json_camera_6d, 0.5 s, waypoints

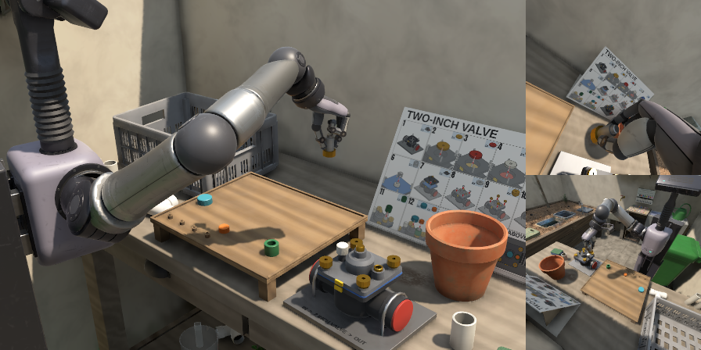R 136 -64 1250, 4 90 43, 93 -19 32, 5, tips 14 26 104, 14 51 105, 6 38 52, -8 36 47. Base. Camera 768, -4 -91 -42
{"arm": {"position": [0.136, -0.064, 1.250], "rotation": [-0.373, -0.382, 0.846, 0.927, -0.194, 0.321], "gripper": 0.005, "thumb": [0.014, 0.026, 0.104], "index": [0.014, 0.051, 0.105], "middle": [0.006, 0.038, 0.052], "ring": [-0.008, 0.036, 0.047]}, "base": [0.000, 0.000, 0.000]}

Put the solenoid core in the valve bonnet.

{"arm": {"position": [0.197, 0.019, 1.096], "rotation": [-0.372, -0.378, 0.848, 0.927, -0.191, 0.322], "gripper": 0.000, "thumb": [0.015, 0.042, 0.099], "index": [0.016, 0.036, 0.099], "middle": [0.006, 0.038, 0.052], "ring": [-0.008, 0.035, 0.047]}, "base": [0.000, 0.000, 0.000]}
